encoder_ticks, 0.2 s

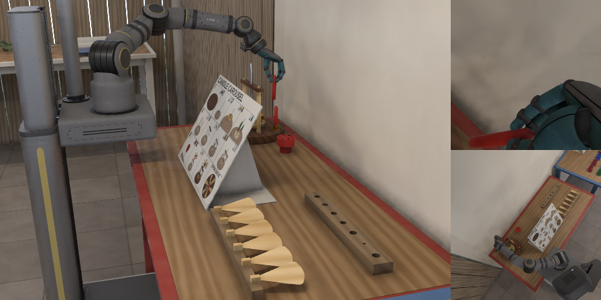R joints -57 67 -68 68 38 44 10, 630 142 204, -4 -27 -96, 99 -14 0, 6, tips 12 30 104, 20 49 105, 5 48 105. Torso joints 595. Base. Camera 31 -1605 594, 22 92 -34, 97 -24 -2
1403,2811,1277,2823,2481,2554,2157,6,12,30,104,20,49,105,5,48,105,595,0,0,2048

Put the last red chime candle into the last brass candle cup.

1381,2885,1271,2753,2480,2589,2295,0,14,42,100,18,41,102,5,44,104,595,0,0,2048
